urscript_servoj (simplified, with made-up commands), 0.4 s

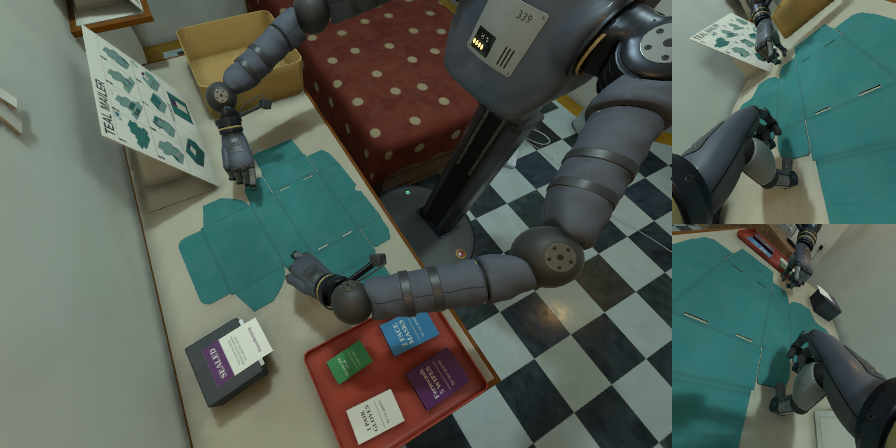R joints 61 33 -77 48 123 -58 -84, 628 -205 823, 3 15 -99, 23 96 16, 28, tips 16 18 106, 16 77 107, 6 44 74, -10 40 66, -21 39 60. L joints 60 28 -75 54 114 -51 -73, 627 116 822, 4 -16 -99, -24 96 -16, 23, tips 16 -21 106, 16 -74 107, 6 -43 73, -10 -40 65, -21 -39 59. Torso joints 735. Camera 714 338 1513, -27 -39 -88, -85 52 3
right: servoj([1.0697, 0.5843, -1.3437, 0.8320, 2.1533, -1.0083, -1.4729])
right: rq_move(182)
right: set_thumb([0.016, 0.018, 0.106])
right: set_index([0.016, 0.077, 0.107])
right: set_middle([0.006, 0.044, 0.074])
right: set_ring([-0.010, 0.040, 0.066])
right: set_little([-0.021, 0.039, 0.060])
left: servoj([1.0414, 0.4811, -1.3068, 0.9342, 1.9845, -0.8949, -1.2665])
left: rq_move(194)
left: set_thumb([0.016, -0.021, 0.106])
left: set_index([0.016, -0.074, 0.107])
left: set_middle([0.006, -0.043, 0.073])
left: set_ring([-0.010, -0.040, 0.065])
left: set_little([-0.021, -0.039, 0.059])
set_torso([0.735])

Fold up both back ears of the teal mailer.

right: servoj([1.0589, 0.5757, -1.3380, 0.8132, 2.1512, -1.0055, -1.4888])
right: rq_move(181)
right: set_thumb([0.016, 0.017, 0.106])
right: set_middle([0.006, 0.043, 0.075])
right: set_ring([-0.010, 0.040, 0.067])
left: servoj([1.0316, 0.4686, -1.3027, 0.9163, 1.9818, -0.8898, -1.2780])
left: rq_move(183)
left: set_thumb([0.016, -0.017, 0.106])
left: set_index([0.016, -0.076, 0.107])
left: set_middle([0.006, -0.043, 0.074])
left: set_ring([-0.010, -0.040, 0.066])
left: set_little([-0.021, -0.039, 0.060])
